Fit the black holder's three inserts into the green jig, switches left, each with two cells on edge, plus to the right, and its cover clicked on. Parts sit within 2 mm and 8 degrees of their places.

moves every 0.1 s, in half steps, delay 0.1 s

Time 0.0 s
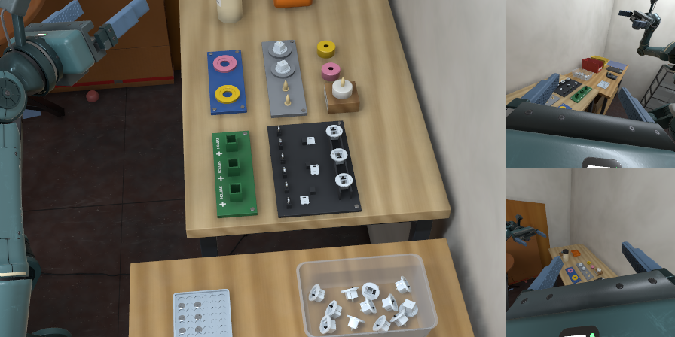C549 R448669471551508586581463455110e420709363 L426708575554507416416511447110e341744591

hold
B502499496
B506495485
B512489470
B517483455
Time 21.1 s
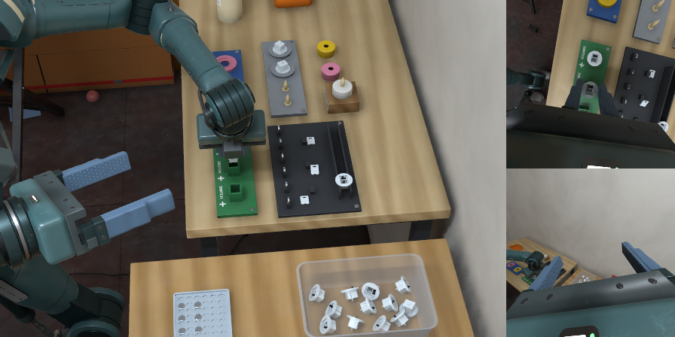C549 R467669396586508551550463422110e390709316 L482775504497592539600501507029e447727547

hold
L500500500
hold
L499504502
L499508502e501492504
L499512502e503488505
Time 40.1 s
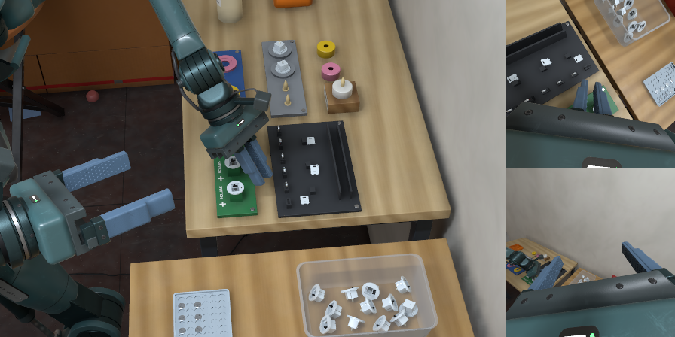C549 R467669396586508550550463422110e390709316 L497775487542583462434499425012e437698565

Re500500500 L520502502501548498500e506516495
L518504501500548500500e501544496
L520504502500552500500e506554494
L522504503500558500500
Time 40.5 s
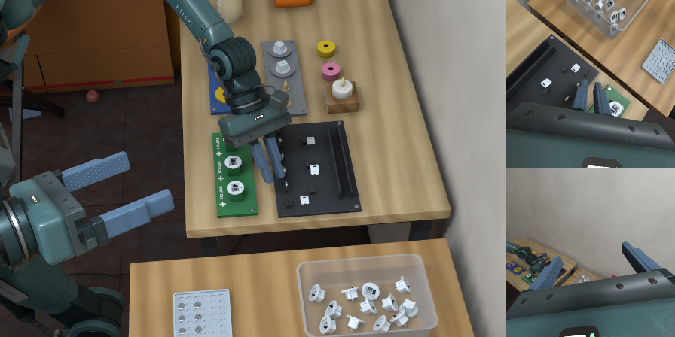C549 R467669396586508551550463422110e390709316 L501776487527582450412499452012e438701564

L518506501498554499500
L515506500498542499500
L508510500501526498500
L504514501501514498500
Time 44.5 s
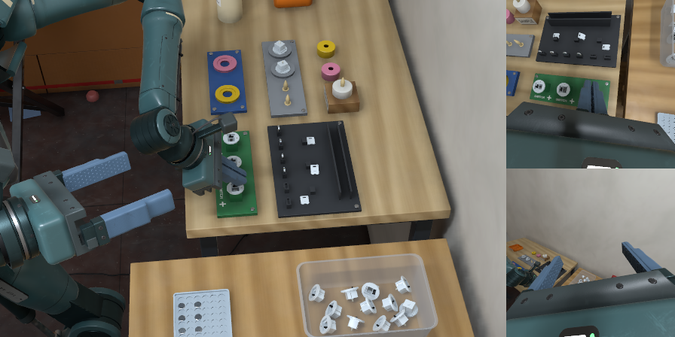C549 R467669396586508550550463422110e390710316 L487774487556579524503527404002e453709546

L496508499502494501500
L499506502500498500500
hold
hold
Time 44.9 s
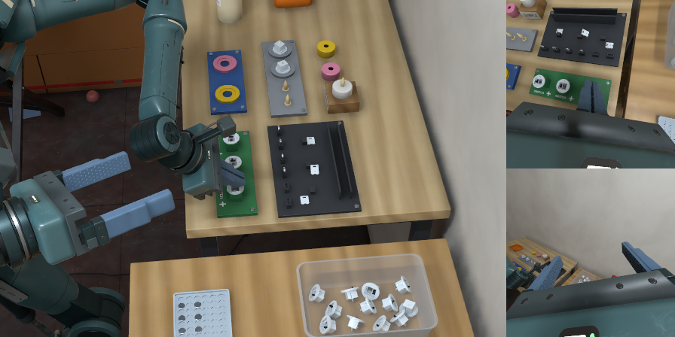C549 R467669396586508551550463422110e390710316 L486776487555579527507528404002e454711544

hold
L501504498
L501508498
L500510500
L500508500
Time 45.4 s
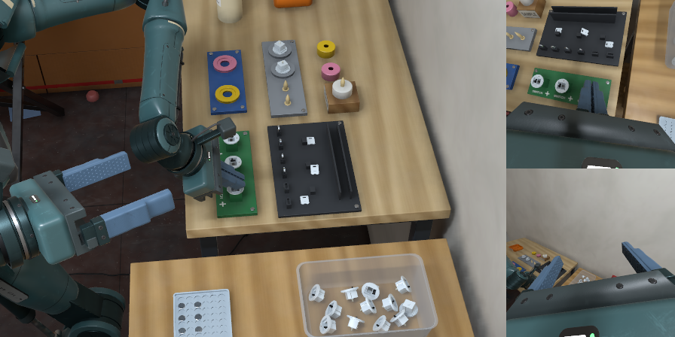C549 R467669396586508551550463422110e390710316 L486777487555579527507528404002e454711544

L501506498
L499504496
L499504496494500500500
L499504498485500500500
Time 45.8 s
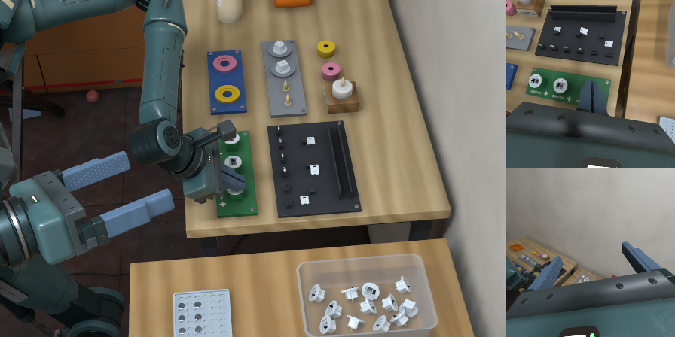C549 R467669396586508551550463422110e390710316 L486777486556579527507528404002e454712543

L499504504467500498500
L500504506453500496500
L501502504463500497500
hold
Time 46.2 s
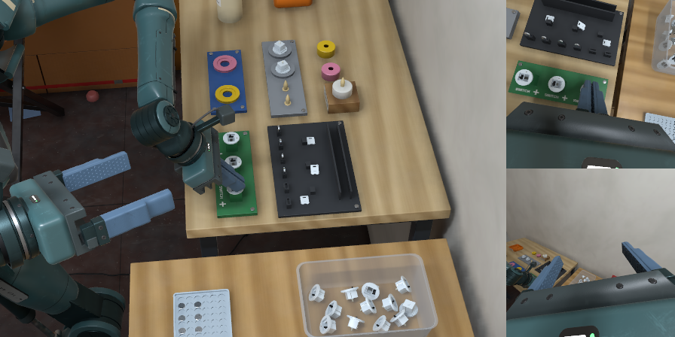C549 R467669396586508551550463422110e390710316 L486778487557582507508503400002e447713553

hold
L500500500
hold
L500500500500500500514
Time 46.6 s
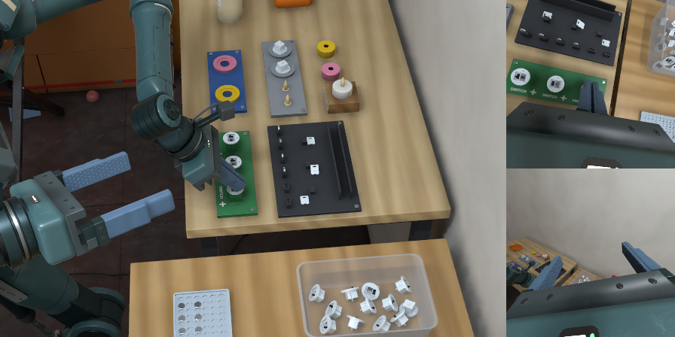C549 R467669396586508550550463422110e390710316 L486778487557582505508500400002e445713556

L500500500
hold
hold
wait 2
L500494500
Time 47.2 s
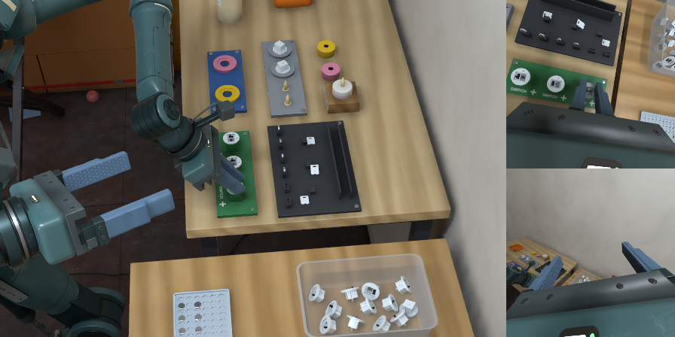C549 R467669396586508551550463422110e390710316 L486778487557582505508500400016e445713556

L499490502
L500490508
L497496516
L497502516
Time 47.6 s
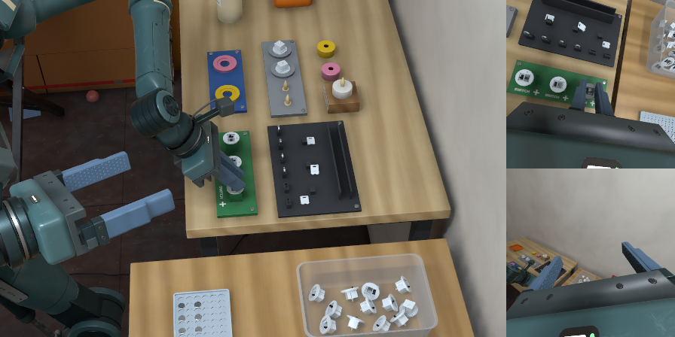C549 R467669396586508551550463422110e390710316 L486777488557582505508500400016e444712557

L496506511
L498510506e496498505
L499512502e500500500
L502510501e503498497
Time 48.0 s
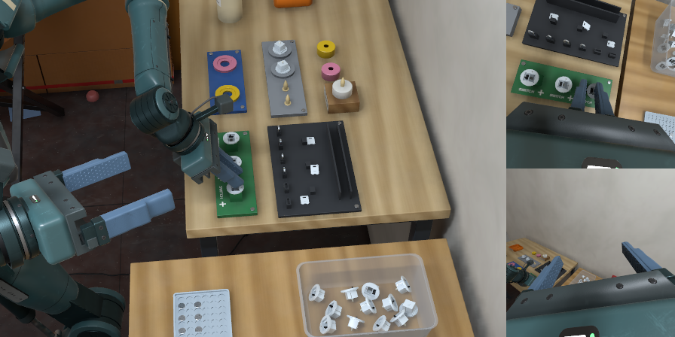C549 R467669396586508551550463422110e390710316 L485778490557582505508500400016e442712559

L500510500e502500499
Le500502500
L500504500
L500504500
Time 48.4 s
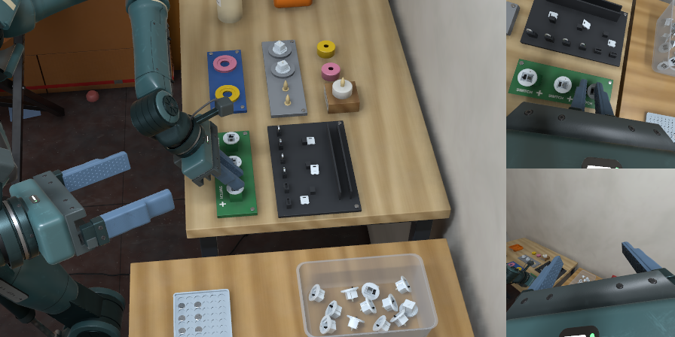C549 R467669396586508551550463422110e390709316 L485779490557582505508500400016e443712559

hold
L500502500500502500496
L504490501500510500500
L510478503500522500500
L523476507500542500500
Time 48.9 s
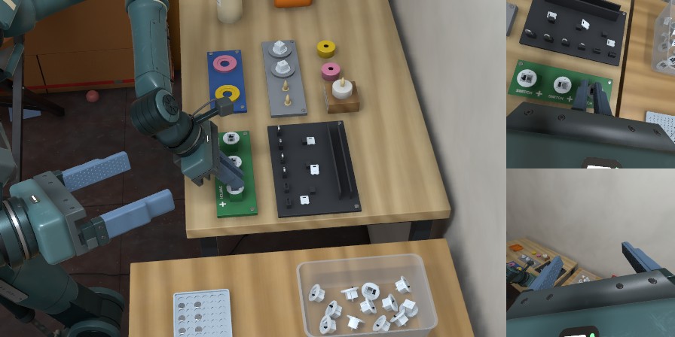C549 R467669396586508551550463422110e390709316 L486779490557582503505500400012e442712559

L531486509499564502500
L536494511499574502500
L533496510500574500500e466466529
L531496507500568500500e485462514
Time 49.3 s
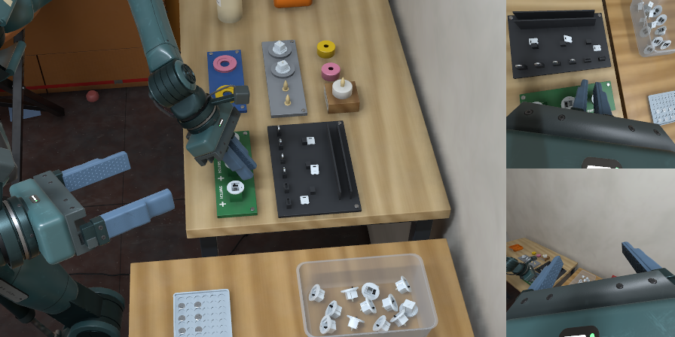C549 R467669396586508551550463422110e390709316 L491776492553583481466500406012e433706568

L527496506498560499500e496468505
L525498508498556499500
L520502508501554498500
L523502507501552498500e511512493
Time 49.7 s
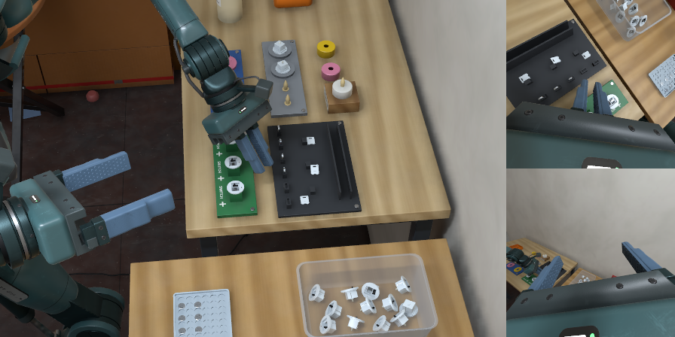C549 R467669396586508551550463422110e389709316 L497775493539582459429499429012e432700569

L521502506500552500500e511530491
L520504508500556500500e514536488
L522506509500560500500
L519508506498554499500
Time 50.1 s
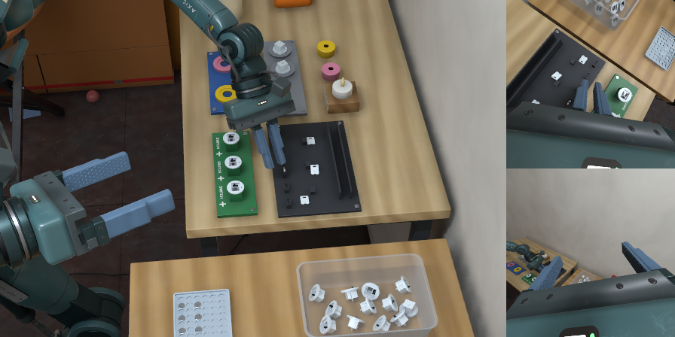C549 R467669396586508551550463422110e390709316 L502775495522582447408499461012e434704567

L513508504498540499500
L507510504500526500500
L506514502501514498500
L502512501
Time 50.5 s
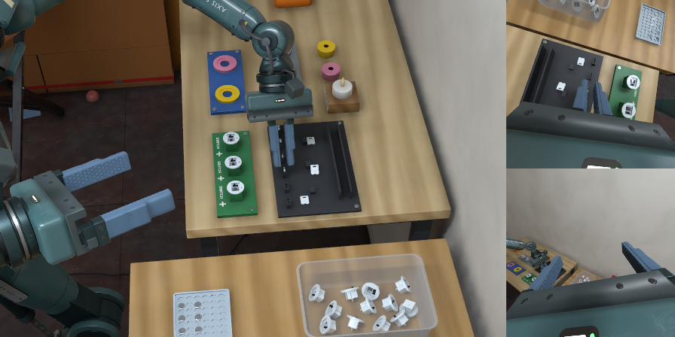C549 R467669396586508551550463422110e390709316 L505777496505582442401499490012e440709562

hold
L500500500500500500500
hold
hold
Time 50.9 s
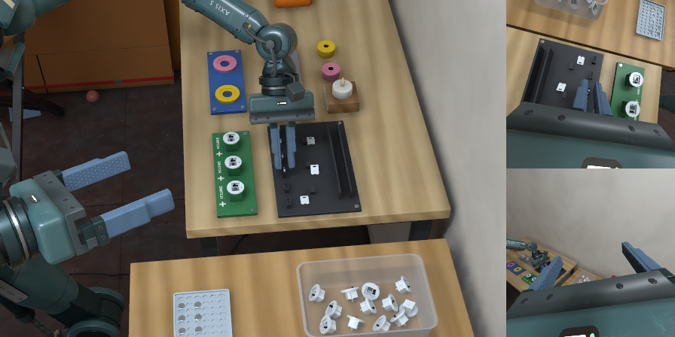C549 R467669396586508551550463422110e390709316 L506779496504582442400499492012e440709561

L500504500
L500510500502500501500
L502512501
L500510500
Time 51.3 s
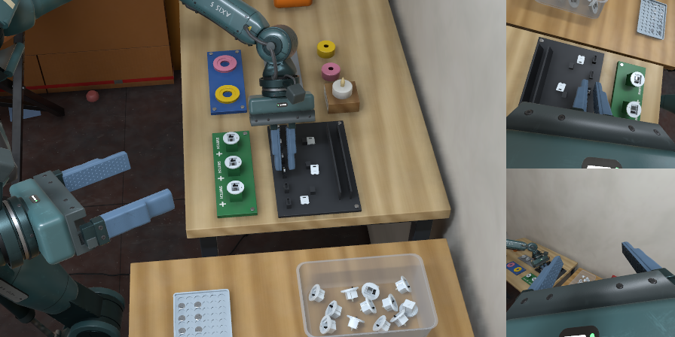C549 R467669396586508551550463422110e390709316 L506780496504582443400499492012e440710561

hold
L500502500
L500502500500500500488
hold
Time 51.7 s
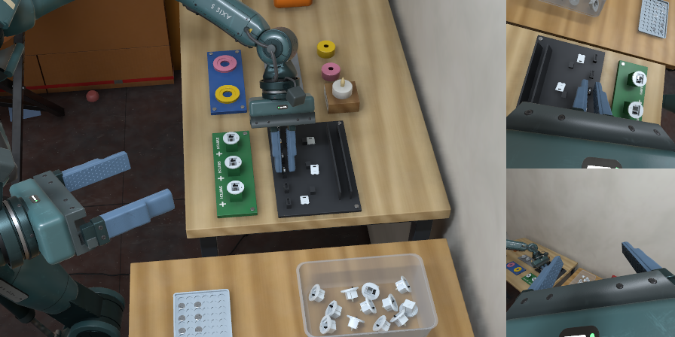C549 R467669396586508551550463422110e390709316 L506781496504582443400499492012e441710561

L500500500
hold
hold
hold
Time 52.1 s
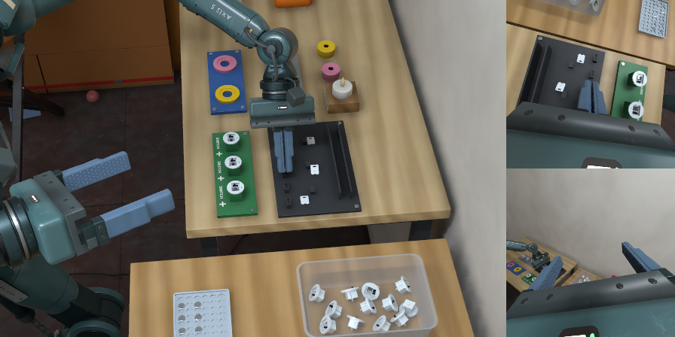C549 R467669396586508551550463422110e390709316 L506781496504582443400499492002e441710561

L498484501500494500500
L493470502501484498500
L484470504506464495500
L476478503508446494500
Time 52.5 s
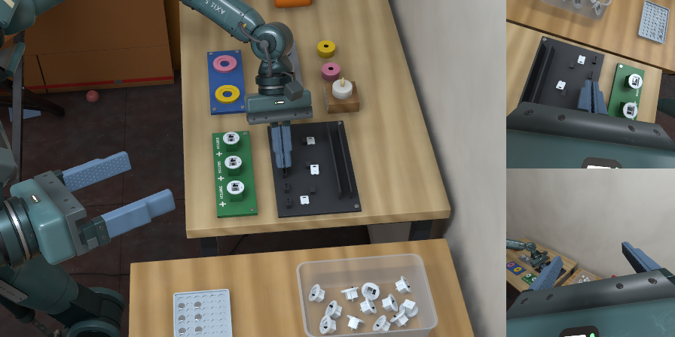C549 R467669396586508551550463422110e390709316 L505777497509582444401500484002e439709563

L474486503506440494500
L476492503504444495500
L475496505505446497500
L475496505505446497500
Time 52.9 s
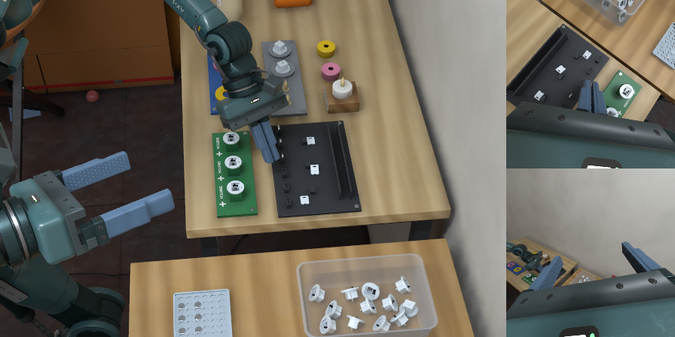C549 R467669396586508551550463422110e390709316 L499775498533584457415506447002e431703570

L475496505506442495500
L475498507508436494500
L472498508508432494500
L470498508509430492500
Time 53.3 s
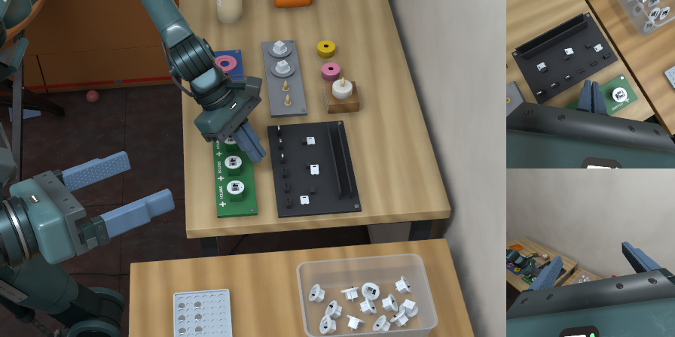C549 R467669396586508551550463422110e390709316 L494774499549584479445512417002e429703571

L470498508509430492500e543514469
L473498506507438492500e547512462
L477500506506448495500
L482502505503460497500
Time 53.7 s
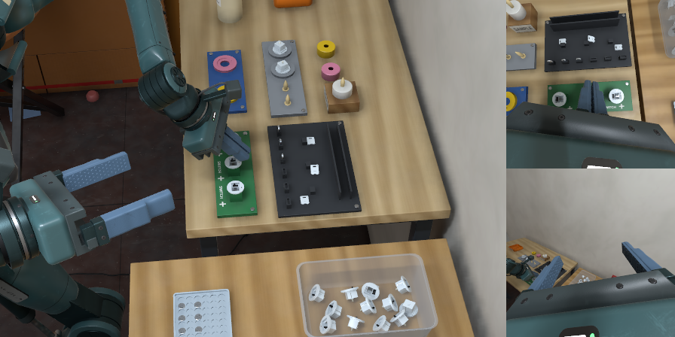C549 R467669396586508550550463422110e390709316 L488774500557582508488519403002e436706566

L486504504502470499500
L493508504502482499500
L495510503502490499500
L498508501
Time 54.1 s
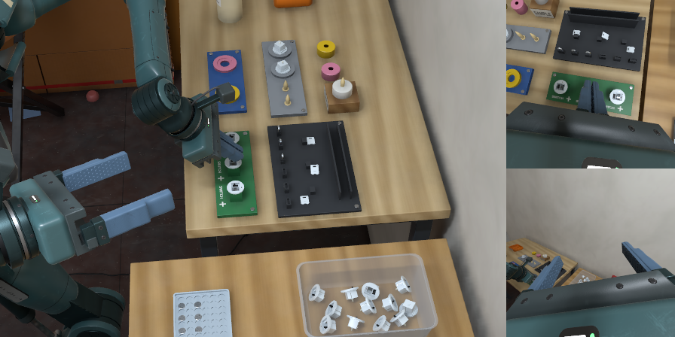C549 R467669396586508551550463422110e390709316 L485775501555581521506521402002e441708561

hold
hold
hold
L500504500
L501510498
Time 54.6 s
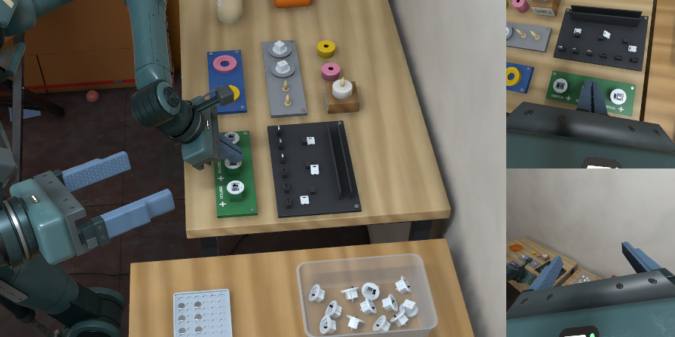C549 R467669396586508551550463422110e390709316 L485776501555580522507521403002e442709560

L501512498
L500510500498500501500
L500506500494500500500
L500504500487500500500
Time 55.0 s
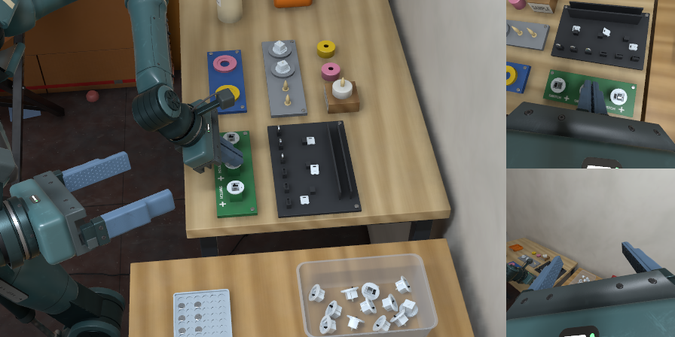C549 R467669396586508551550463422110e390709316 L485778501555581521507520402002e442710560

L500502500475500499500
L500502500465500498500
L499500502474500496500
hold
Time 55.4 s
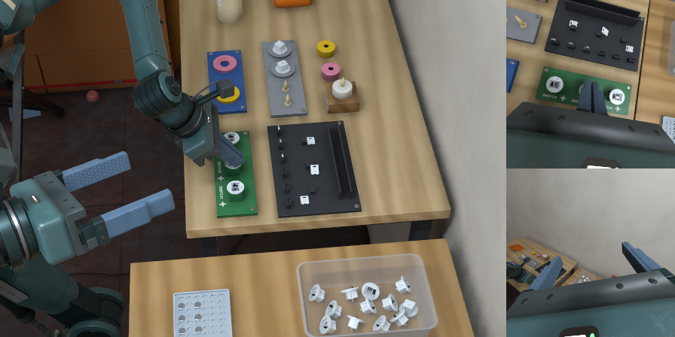C549 R467669396586508551550463422110e390709316 L485778501556583506508502400002e435710566

L501500498
hold
hold
hold
L500500500500500500510
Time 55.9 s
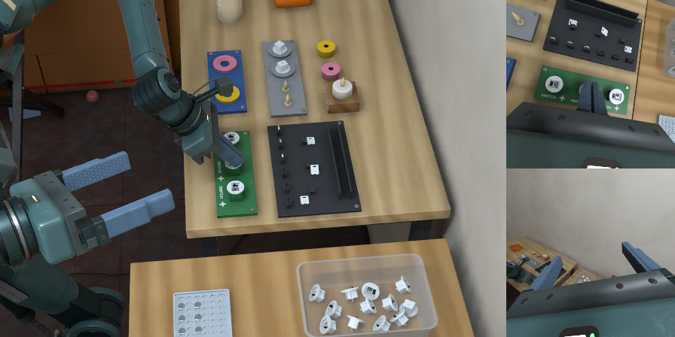C549 R467669396586508551550463422110e390709316 L485778501557582504508500400002e433710567

hold
hold
hold
hold
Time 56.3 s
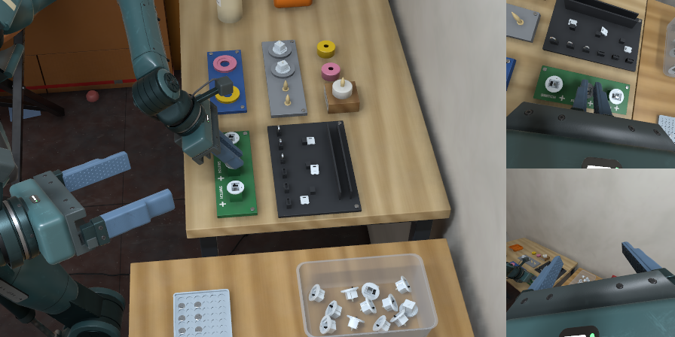C549 R467669396586508551550463422110e390709316 L485778501557582504508500400012e433710567

hold
L506490500500510500500
L512482502500526500500
L524484505500548500500
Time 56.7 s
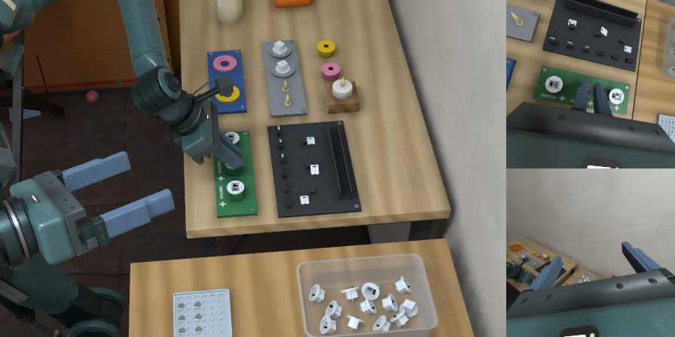C549 R467669396586508551550463422110e390709316 L485778501557582503505500400012e433710568

L529492507499564502500e458472529
L534496506499570502500e463472526
L530496505498570499500e476472516
L528498504499566498500e492476506
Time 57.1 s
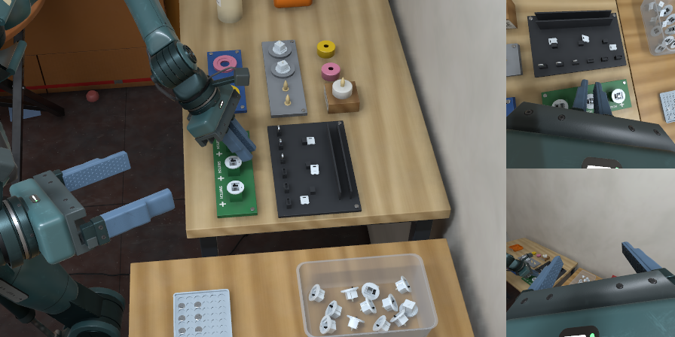C549 R467669396586508551550463422110e390709316 L491775502552583480466499406012e425705573

L525498506501560498500e502484501
L524500505500556500500e509494497
L524502505500556500500e517498491
L524502505500556500500e521510487
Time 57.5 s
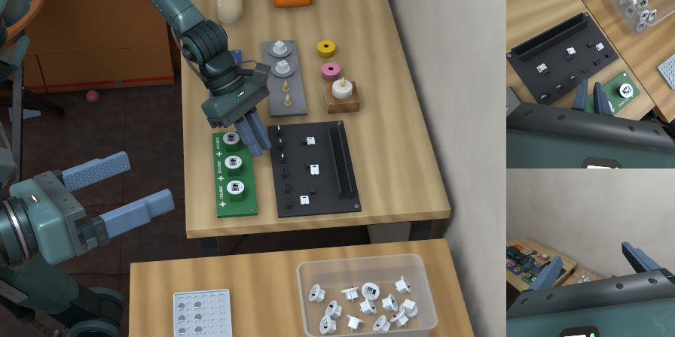C549 R467669396586508550550463422110e390709316 L497775503539583459429499429012e424701574

L522502505500556500500e521528486
L522504505500558500500
L522506505498558499500
L518506501498550499500
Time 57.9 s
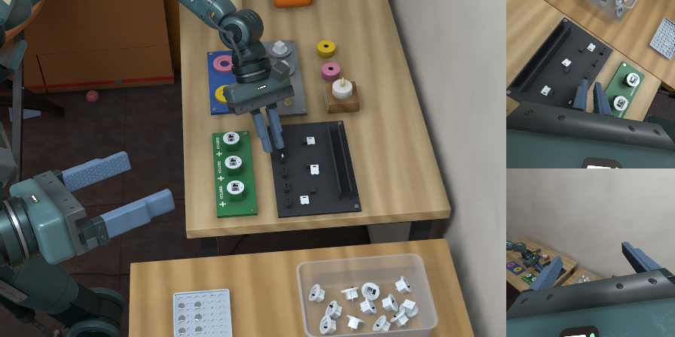C549 R467669396586508551550463422110e390709316 L502776505520582447407499462012e430705570

L514508502499538498500
L508512502501524498500
L503514503500512500500
L502510501
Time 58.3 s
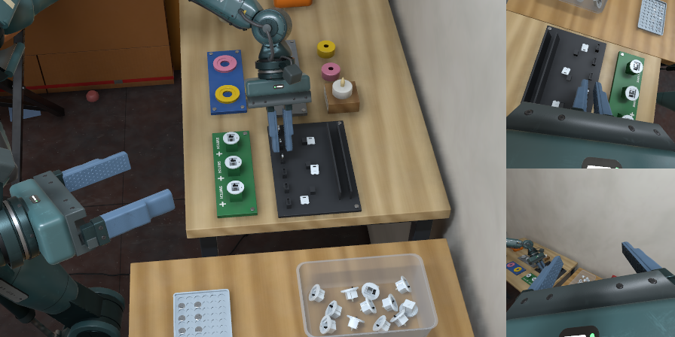C549 R467669396586508550550463422110e390709316 L505777505505581442401499490012e436709565

L502506501500502500500
L500502500
hold
hold
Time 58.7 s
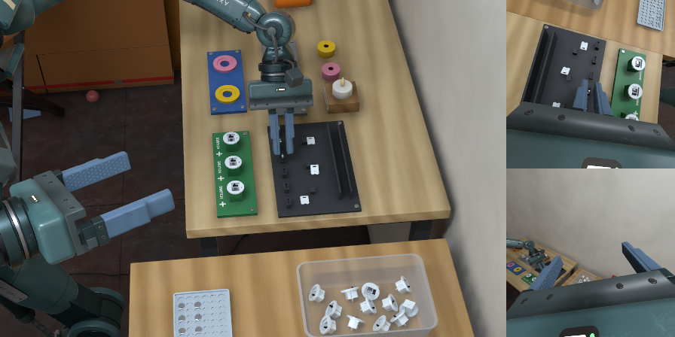C549 R467669396586508551550463422110e390709316 L505779505503581442400499493012e437710564

L500504500
L500510500502500499500
L500512500
L500508500
L500504500
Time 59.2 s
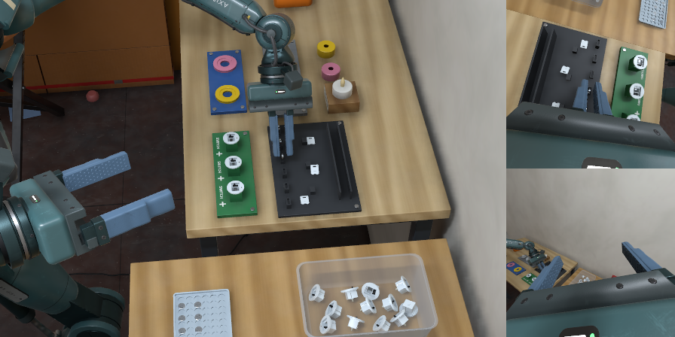C549 R467669396586508551550463422110e390709316 L505780505504582443400500493012e437710564

L500502500
L500500500500500500488
hold
hold
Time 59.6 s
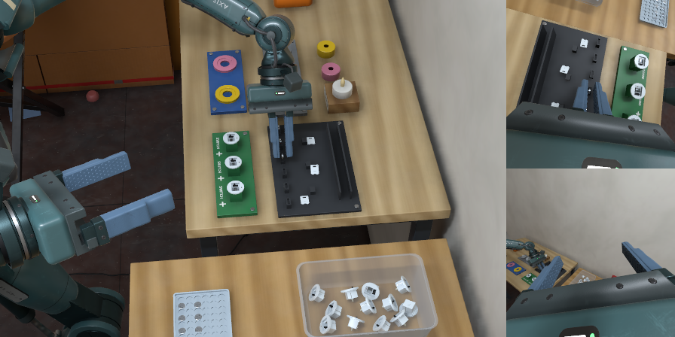C549 R467669396586508551550463422110e390709316 L505781505504582443400500493008e437710564

hold
hold
hold
L498486499500492500500
L492472498502482499500
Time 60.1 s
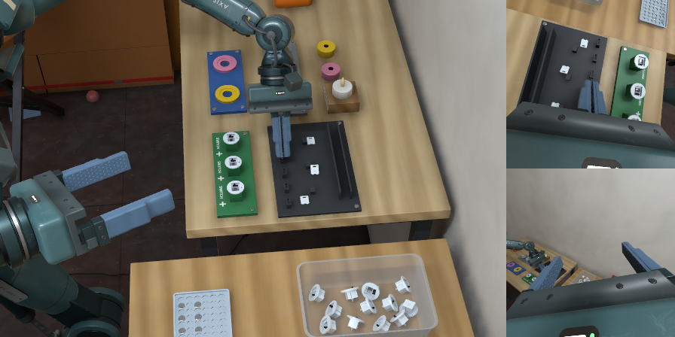C549 R467669396586508551550463422110e390709316 L505781505504582443400500493002e437710564

L484470497506464495500
L476480495509448492500
L475486494509442492500
L475490492508444494500
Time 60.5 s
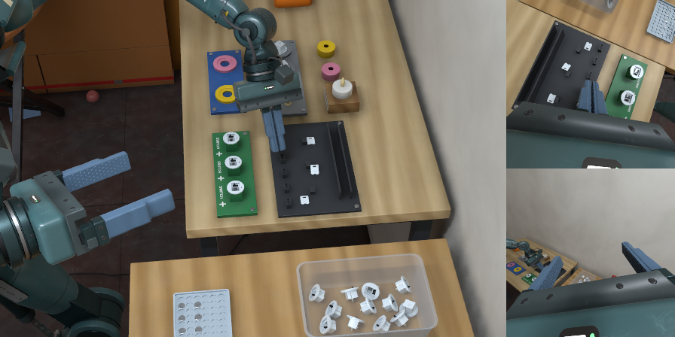C549 R467669396586508551550463422110e390709316 L502776505519584449405503470002e431706570

L477494493508446494500
L476496495508444494500
L476496495508444494500
L476498497509438492500
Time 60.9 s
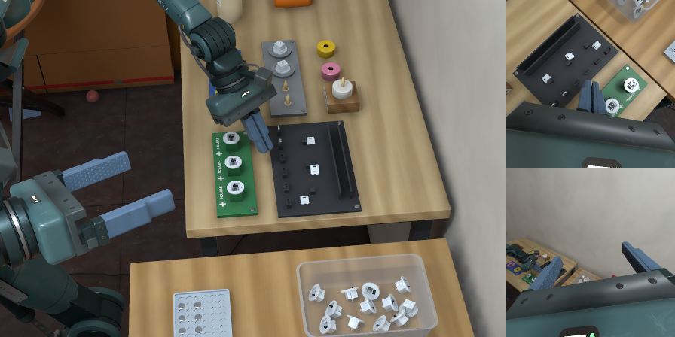C549 R467669396586508551550463422110e390709316 L497774503540585466424510436002e425703573

L474498496511432491500
L472498496512430489500
L472498496510430488500
L476498497507438490500e558516453
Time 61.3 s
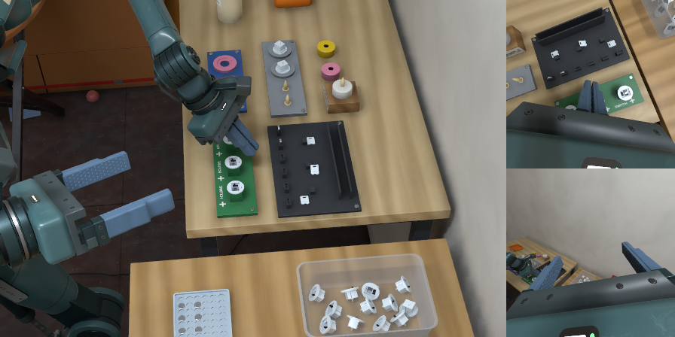C549 R467669396586508550550463422110e390709316 L491774502554584495461520410002e430706570

L478500497508448494500
L484500499507460496500
L485504500505472497500
L492506500502482499500
